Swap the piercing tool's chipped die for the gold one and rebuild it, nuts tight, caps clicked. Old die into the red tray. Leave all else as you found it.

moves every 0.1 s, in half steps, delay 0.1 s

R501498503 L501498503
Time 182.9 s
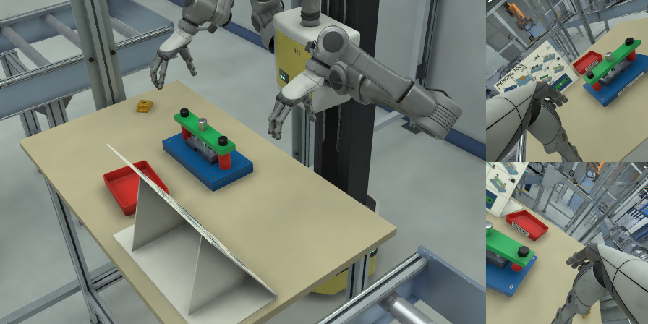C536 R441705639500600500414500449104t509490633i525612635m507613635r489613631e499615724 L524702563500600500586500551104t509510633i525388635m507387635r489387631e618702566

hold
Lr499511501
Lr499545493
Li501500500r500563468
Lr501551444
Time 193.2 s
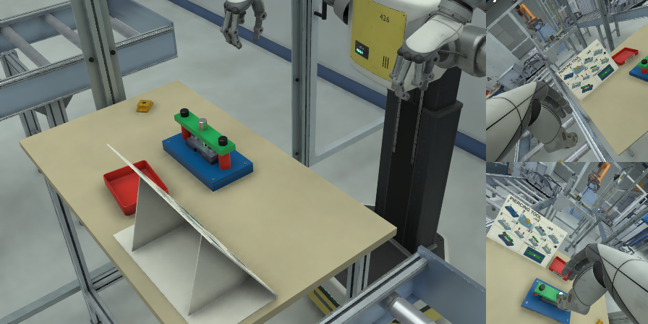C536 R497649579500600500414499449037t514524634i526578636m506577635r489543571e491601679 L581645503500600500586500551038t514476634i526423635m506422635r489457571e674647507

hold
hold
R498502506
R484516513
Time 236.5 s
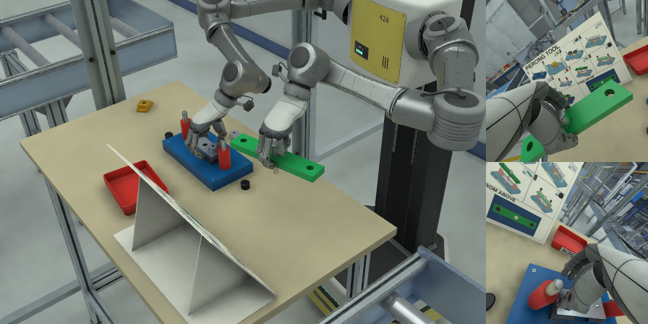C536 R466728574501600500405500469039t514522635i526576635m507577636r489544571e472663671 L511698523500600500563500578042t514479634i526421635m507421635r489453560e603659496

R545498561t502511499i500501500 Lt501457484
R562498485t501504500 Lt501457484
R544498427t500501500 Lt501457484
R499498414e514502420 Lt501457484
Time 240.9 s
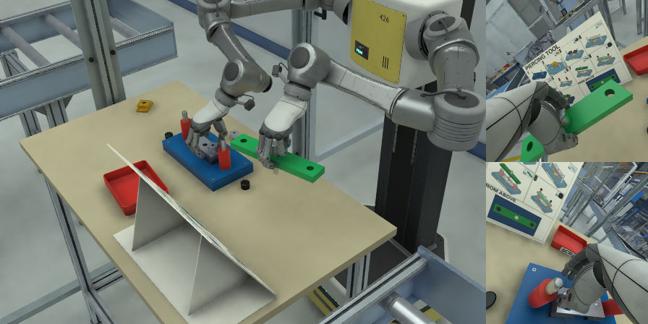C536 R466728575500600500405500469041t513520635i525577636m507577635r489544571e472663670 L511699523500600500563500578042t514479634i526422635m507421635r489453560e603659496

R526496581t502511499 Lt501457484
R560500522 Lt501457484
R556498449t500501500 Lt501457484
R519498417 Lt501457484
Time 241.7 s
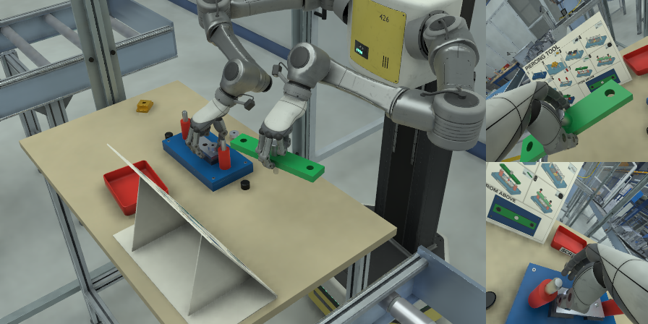C536 R466728575500600500405500469040t514520635i526576635m507577635r489544571e472663670 L511698523500600500563500578042t514479634i526422635m507421635r489453560e603659496

R525498583t502510499 Lt501457484
R554500527i500501500 Lt501457484
R545498468 Lt501457484
R517498446e508502441 Lt501457484
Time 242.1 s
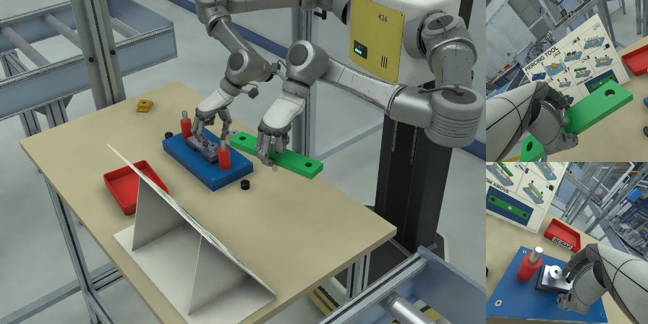C536 R471728587500600499405499470036t514525634i526577635m507577635r489544571e471663681 L511698525500600499563500578042t514479634i526422635m507421635r489453560e603659496

R495498464i500496500e505496465 Lt501457484
R486498492i500494499 Lt501457484
R490496505i500498500 Lt501457484
Lt501457484
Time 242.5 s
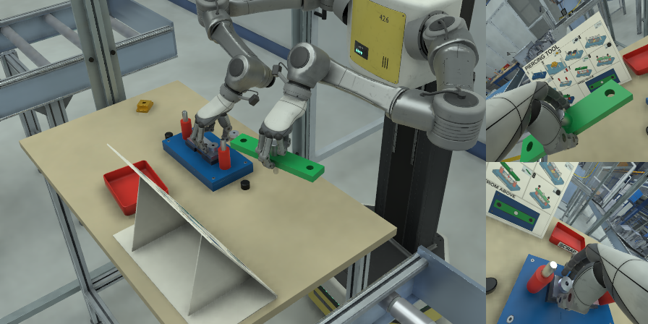C536 R470728580500600500405500469035t514525634i526576635m507577635r489544571e472663674 L511698523500600500563500578042t514479634i526422635m507421635r489453560e603659496

R500498504500500500500i500501500 Lt501457484
Rt500499500 Lt501457484
R501498503t500503500i500496500m500497500 Lt501457484
R499498502t501504500m500495500 Lt501457484
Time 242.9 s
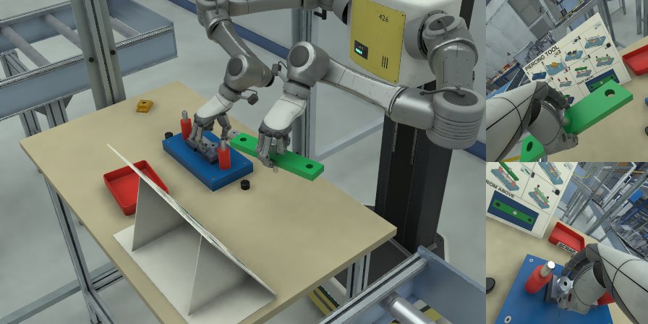C536 R469728580500600500405500469035t514525634i526577635m507577635r489544571e472663675 L511698524500600500563500578042t514479634i526422635m507421635r489453560e603659496

Ri500495500m500495500 Lt501457484
Rt501504500i500495500m500495500 Lt501457484
Ri500495500m500495500 Lt501457484
Rt500499500i500495500m500495500 Lt501457484
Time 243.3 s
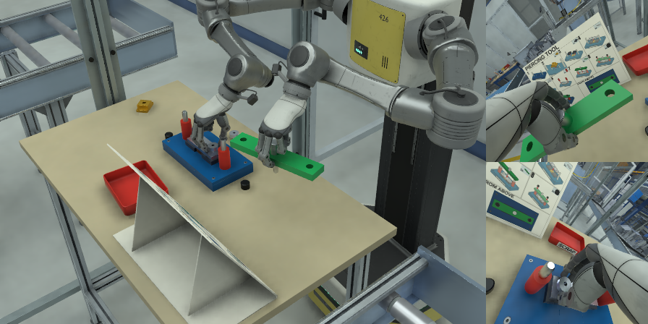C536 R469728580500600500405500469025t515529634i526570636m507570635r489544571e472663675 L511698524500600500563500578042t514479634i526422635m507421635r489453560e603659496

Rt500503499i499498499m500499499 Lt501457484
Rt501512497i499496498m500496498r500500498 Lt501457484
Rt502521494i499492497m500493496r500500497 Lt501457484
Rt502522493i499490497m500491496r500500497 Lt501457484
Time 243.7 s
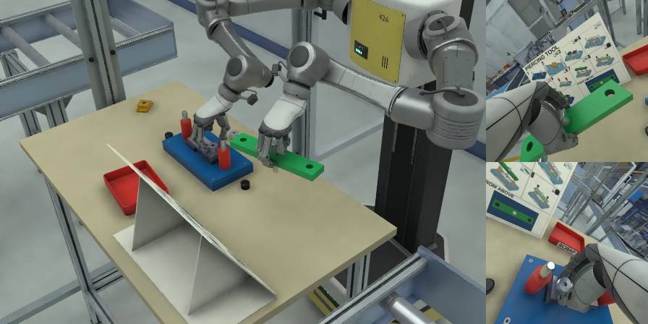C536 R469728580500600500405500469022t515530634i526569635m507569635r489544570e472663675 L511698524500600500563500578042t514479634i526422635m507421635r489453560e603659496

R501494503t502521494r500500497 Lt501457484
R501490503t502520494i498490497r500500497 Lt501457484
R501484503t502520494r500500497 Lt501457484
R501476503t502520494r500501497 Lt501457484
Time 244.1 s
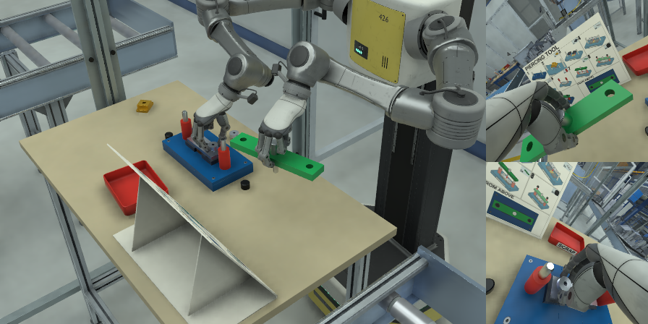C536 R469727580500600500405500469021t515531634i526569635m507568635r489544566e472663675 L511698524500600500563500578042t514479634i526422635m507421635r489453560e603659496

R515478512500496500500t502520494r500501497 Lt501457484
R539490532500486500500t502520494r500501497 Lt501457484
R560510549500478500500t501520494 Lt501457484
R570528557500476500500t501520494r500501498e495516541 Lt501457484
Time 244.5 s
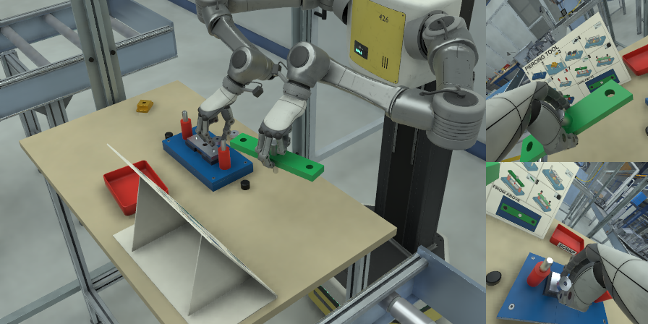C536 R474724584500600500407500463021t515531634i526569635m507568635r489545562e471661677 L511698523500600500563500578042t514479634i526422635m507421635r489453560e603659496

R574542559500476500500t501520494e497526540 Lt501457484
R574546559501474498500t501520494r499502499e498532542 Lt501457484
R569546553501474498500t501520494e501536537 Lt501457484
R561554548501478498500t501520494e503544531 Lt501457484
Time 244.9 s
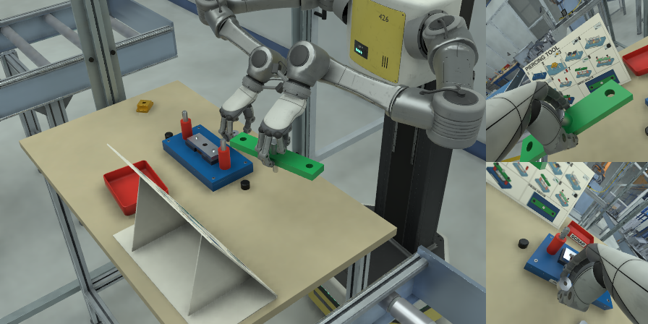C536 R489733595499600500415499447021t515531634i526569635m507568635r489547560e471666686 L511698524500600500563500578042t514479634i526422635m507421635r489453560e603659496

R543544534500486500500t501520494e503536520 Lt501457484
R521530519t501520494e502520507 Lt501457484
R506518507t501520494e501514503 Lt501457484
R502512501501500498500t501520494e502512501 Lt501457484
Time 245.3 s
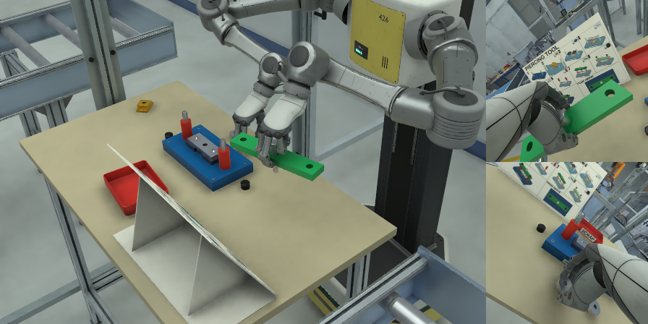C536 R496741601499600500420499440021t515531634i526569635m507568635r488547560e471673691 L511698524500600500563500578042t514479634i526422635m507421635r489453560e603659496

R502510501t501520494e500504500 Lt501457484
Rt501520494e500504500 Lt501457484
Rt501520494 Lt501457484
Rt501520494 Lt501457484
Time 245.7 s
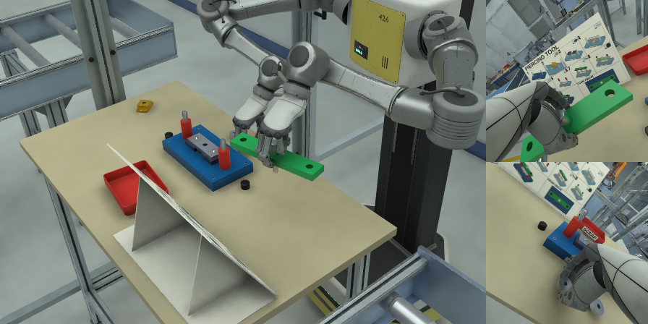C536 R496743600500600500420500440021t515531634i526569635m507568635r488547560e471674691 L511698524500600500563500578042t514479634i526422635m507421635r489453560e603659496

Rt501520494 Lt501457484
Rt501520494 Lt501457484
Rt501520494 Lt501457484
R502498501t501520494 Lt501457484
Rt501520494 Lt501457484
Rt501520494 Lt501457484
Rt501520494 Lt501457484
Rt501520494 Lt501457484
Rt501515496i499492498m499493498 Lt501457484
Rt500505499i500497499m500498499 Lt501457484
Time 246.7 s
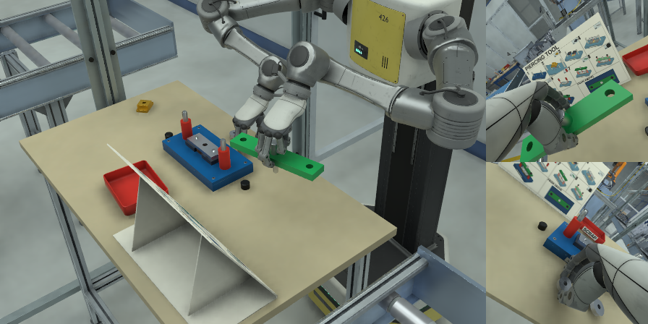C536 R496743600500600500420500440021t515531634i526569635m507568635r488547560e471675691 L511698524500600500563500578042t514479634i526422635m507421635r489453560e603659496

R501496503t500499500i500501500m501500500 Lt501457484
Rm500501500 Lt501457484
Lt501457484
Rt500500499i500501500m500501500 Lt501457484
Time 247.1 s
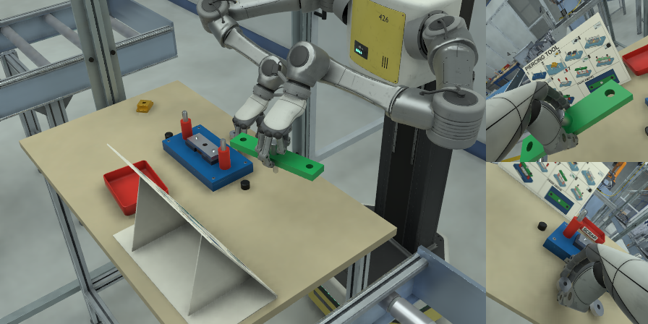C536 R496743600500600500420500440025t515529634i526570635m507570635r488547560e471674691 L511698524500600500563500578042t514479634i526422635m507421635r489453560e603659496

Rt500498500i500503500m500503500 Lt501457484
Rt499493500i500508500m500508500r500498503 Lt501457485
R501494503t498490500i500510500m500511500r501497507 Lt501457485
R501482503t498489500i499511500m500511500r501497507 Lt501457484
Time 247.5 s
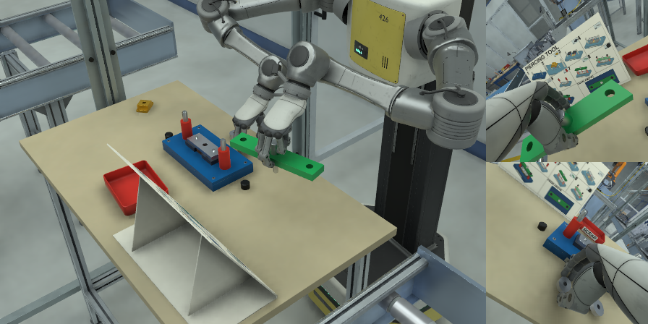C536 R496743600500600500420500440035t514525634i526576635m507576635r488546562e471674691 L511698524500600500563500578042t514479634i526422635m507421635r489453560e603659496

R499464502t499491500i499509500m500509500r500499506 Lt501457484
R486442497t499495500r500500504 Lt501457484
R468428489r500500503e495438507 Lt501457485
R439440480m500501500e496440509 Lt501457485
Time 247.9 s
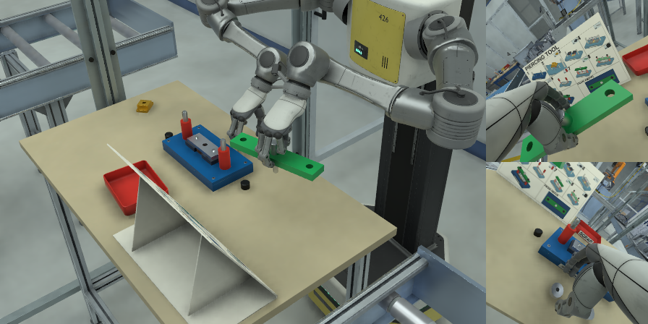C536 R494734599500600500420500440056t513515634i525587635m507587635r489544570e471670691 L511698524500600500563500578042t514479634i526422635m507421635r489453560e603659496

R417458472e498456510 Lt501457484
R403474468e500470506 Lt501457484
R401482468 Lt501457485
R407496470 Lt501457485
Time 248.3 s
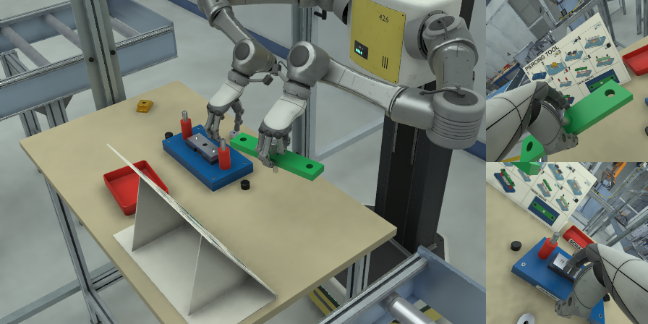C536 R476727593501600501420501440057t513514634i525587635m507587635r489544571e470659693 L511698524500600500563500578042t514479634i526422635m507421635r489453560e603659496

R420510475 Lt501457485
R451526487 Lt501457484
R484534498 Lt501457484
R501526503 Lt501457484
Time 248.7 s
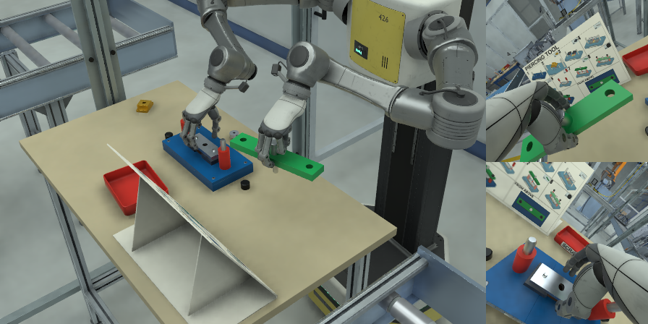C536 R462730589501600501420501440057t513514634i525587635m507587635r489544571e470660692 L511698524500600500563500578042t514479634i526422635m507421635r489453560e603659496

Lt501457485
Lt501457485
Lt501457484
R501500503t500502500i500498500m500498500 Lt501457484
Rt501505500i500495500m500495500 Lt501457485
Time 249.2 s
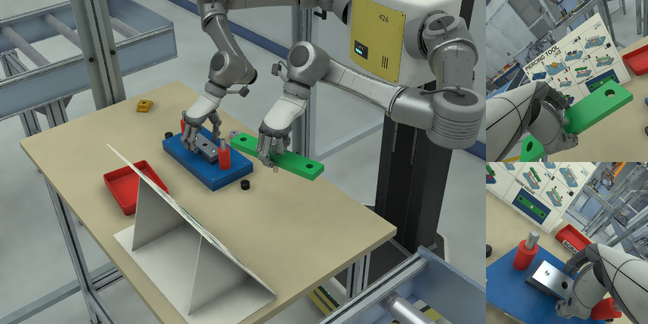C536 R462732589500600500420500440057t513514634i525587635m507587635r489544571e470663692 L511698524500600500563500578042t514479634i526422635m507421635r489453560e603659496

R501502503t501505500m500495500 Lt501457485
Rt501504500i500495500m500495500 Lt501457485
Rt501504500i500495500m500495500 Lt501457484
Ri500495500m500495500 Lt501457484
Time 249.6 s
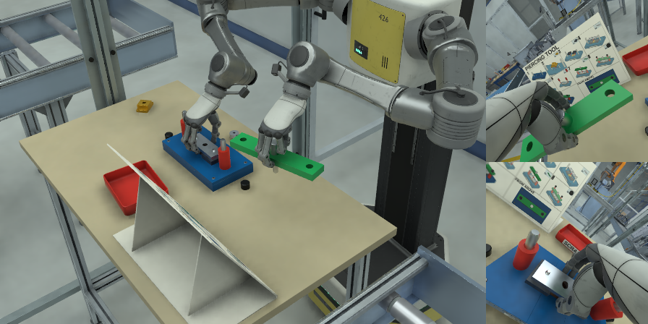C536 R462733589500600500420500440046t513519634i525582635m507582635r489544571e470664692 L511698524500600500563500578042t514479634i526422635m507421635r489453560e603659496

Rt500503500i500495500m500495500 Lt501457485
Rt500500501i500499500m500499500 Lt501457485
Rt500509499i500496499m500496498r500500499 Lt501457485
Rt501518496i499492498m500492497r500500497 Lt501457485
Rt502523494i499489497m499490496 Lt501457485
R503492503t501522495i499490498m499490497r500500497 Lt501457484
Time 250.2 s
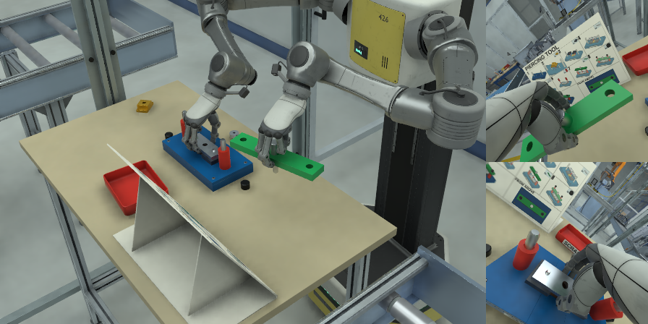C536 R462733589500600500420500440039t514522634i525577635m507578635r489544570e470664692 L511698524500600500563500578042t514479634i526422635m507421635r489453560e603659496

R501484503t502523495i499488498m499488497r500500497e498484495 Lt501457484
R502474501t502522495r500500497 Lt501457485
R504466501t502522495r500501497 Lt501457485
R503464503t502523494i499488497r500501497 Lt501457485
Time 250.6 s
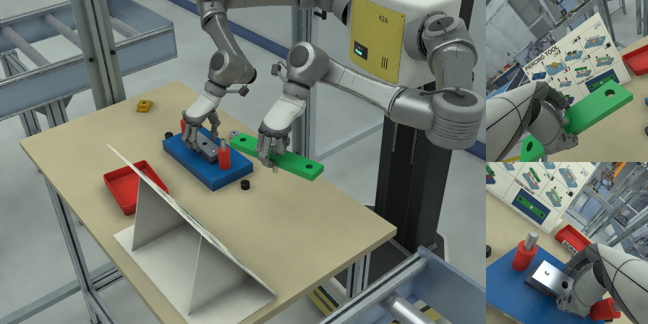C536 R462731589500600500420500440038t514522634i526577636m506577635r489544566e470661692 L511698524500600500563500578042t514479634i526422635m507421635r489453560e603659496

R506464507t502523494r500501497 Lt501457484
R528476522t501523494r500501497 Lt501457484
R553490540t501523494 Lt501457485
R571510556t501523494r500501499 Lt501457485
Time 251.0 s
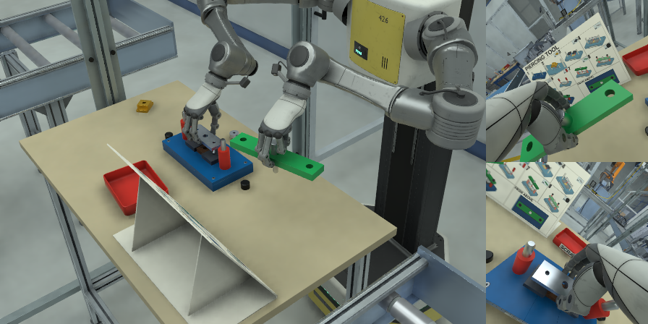C536 R466725591500600500420500440038t514522634i526577636m506577635r489545561e470658695 L511698524500600500563500578042t514479634i526422635m507421635r489453560e603659496

R577524560t501523494r500501499e499522530 Lt501457485
R578534563t501523494e501524526 Lt502457484
R576540558t501523494e503534520 Lt502457484
R563552548t501523494e503548519 Lt502457485
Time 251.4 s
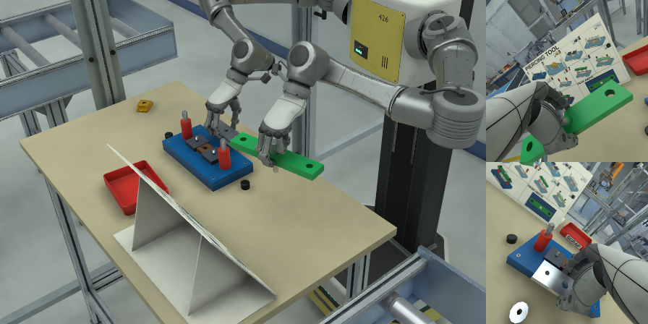C536 R479730601499600499420499440038t514522634i526577636m506577635r489546560e471662701 L511698524500600500563500578042t514479634i526422635m507421635r489453560e603659496

R548558536t501523494e504552512 Lt502457485
R528544522t501523494e503536503 Lt502457484
R512524509t501523494e501516498 Lt502457484
R503514503t501523494 Lt502457485
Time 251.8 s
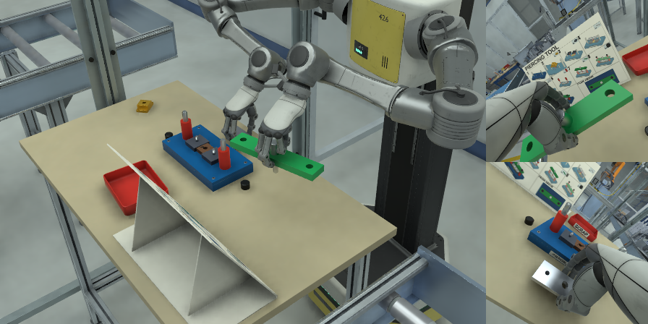C536 R489741609500600500420499440038t514522634i526576635m506577635r489546560e472671703 L511698524500600500563500578042t514479634i526422635m507421635r489453560e603659496

R501518503t501523495 Lt502457485
R503518503t501523495 Lt502457484
Rt501523495m500490497 Lt502457484
Rt501523495 Lt502457484
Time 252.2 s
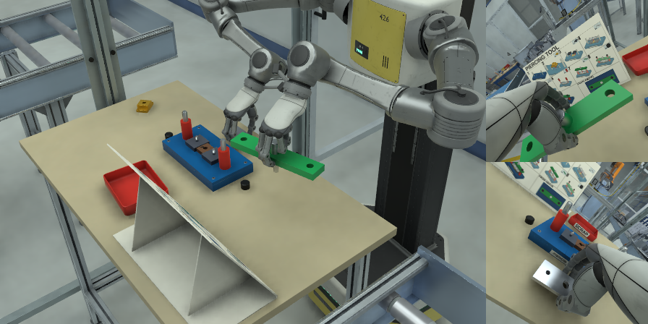C536 R489741609499600499420499440038t514522634i526576635m506576635r489546560e472672703 L511698524500600500563500578042t514479634i526422635m507421635r489453560e603659496

Rt501523495 Lt502457485
R503516503t501518496i499492498m500493498 Lt502457485
Rt500506499i500497499m500497499 Lt502457484
R503512503t500499500i500501500m500500501 Lt502457484
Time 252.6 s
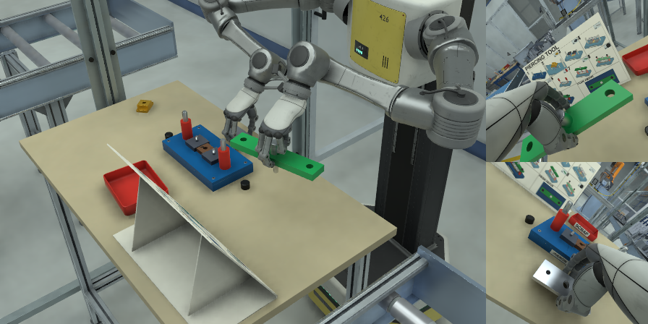C536 R489742609499600499420499440038t514521634i526576635m507576634r489546560e472672703 L511698524500600500563500578042t514479634i526422635m507421635r489453560e603659496

Rm500501500 Lt502457484
Ri500502500 Lt502457485
Rt500498500i500502500m500502500 Lt502457485
Rt499496500i500504500m500503500 Lt502457484
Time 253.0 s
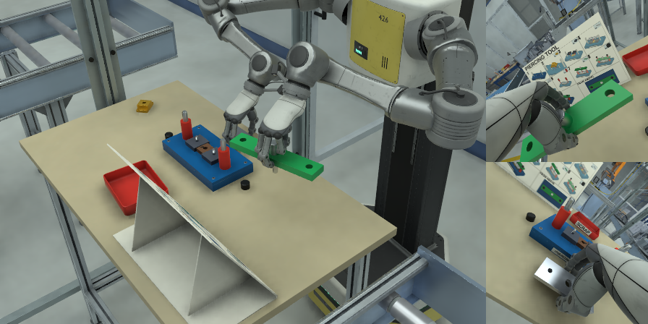C536 R489743609500600500420500440040t514521634i526577635m507577635r489546560e472673703 L511698524500600500563500578042t514479634i526422635m507421635r489453560e603659496

Rt499494500i500508500m500508500r500498504 Lt502457484
R501496503t499492500i500511500m500511500r500497507 Lt502457484
R501486503t499492500i500511500m500511500r500497507 Lt502457485
R501472503t499495500r500499506 Lt502457485
